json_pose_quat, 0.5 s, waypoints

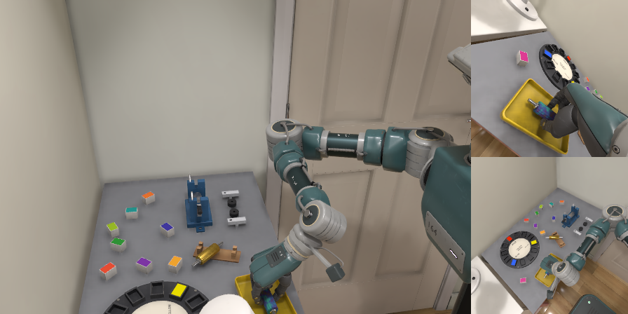R 459 -14 888, 2 -12 -99, 99 16 1, 10, tips 16 29 124, 15 62 125, 6 45 62, -10 42 56, -22 42 51. Base. Camera 618 596 1610, -12 -85 -50, -99 14 1
{"arm": {"position": [0.459, -0.014, 0.888], "rotation": [0.049, 0.648, 0.759, -0.038], "gripper": 0.010, "thumb": [0.016, 0.029, 0.124], "index": [0.015, 0.062, 0.125], "middle": [0.006, 0.045, 0.062], "ring": [-0.010, 0.042, 0.056], "little": [-0.022, 0.042, 0.051]}, "base": [0.000, 0.000, 0.000]}

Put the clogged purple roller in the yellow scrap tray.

{"arm": {"position": [0.460, -0.015, 0.883], "rotation": [0.049, 0.649, 0.758, -0.038], "gripper": 0.000, "thumb": [0.017, 0.050, 0.117], "index": [0.020, 0.040, 0.117], "middle": [0.006, 0.045, 0.063], "ring": [-0.011, 0.042, 0.056]}, "base": [0.000, 0.000, -0.001]}
